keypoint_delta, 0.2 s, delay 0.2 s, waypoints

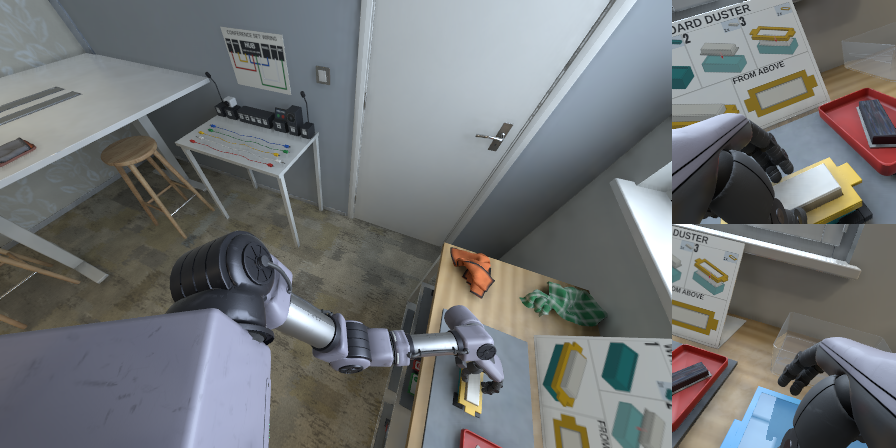R 250 711 -324, 19 92 35, 89 -1 -46, 68, tips 15 5 124, 24 88 125, 5 88 125, -11 41 66, -27 38 60. L 409 805 32, -9 94 -34, -90 7 42, 35, tips 16 -22 124, 23 -72 125, 5 -72 125, -11 -40 65, -27 -38 59. Base. Camera 870, 0 79 61, 100 0 0

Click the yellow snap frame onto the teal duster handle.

R500500500503500498495500502t500500500i500500500m500499500r500500500l500500500 L499516500519499491482502508t501485497i499509499m500508498r500499496l500501498 B500501500
